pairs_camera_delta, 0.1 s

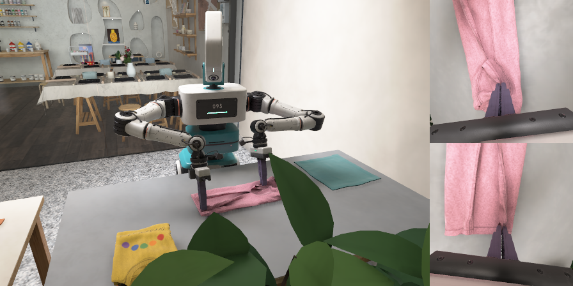R -46 255 1136, 9 99 13, 31 9 -95, 3. L 224 182 1297, 10 99 6, -31 -3 95, 2. Base. Camera 1478, 0 -92 -38

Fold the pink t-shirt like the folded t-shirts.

R: position x=+0 y=+0 z=-1 grip=+17 | L: position x=+0 y=+0 z=+0 grip=+18 | base forward=+0 left=+0 turn_left=+0.0
